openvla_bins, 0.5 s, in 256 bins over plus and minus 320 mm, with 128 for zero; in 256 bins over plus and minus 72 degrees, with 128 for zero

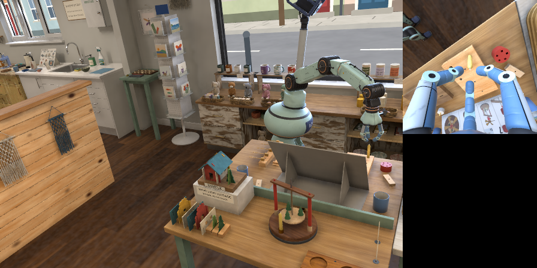R 855 22 1681, 14 90 42, -10 43 -90, 27, tips 0 -22 146, 19 11 146, -18 10 146. Base. Camera 987, -14 -90 -42

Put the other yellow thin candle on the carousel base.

128 131 129 128 128 128 49 128 128 128 128 128 128 128 128 128 128 128 128
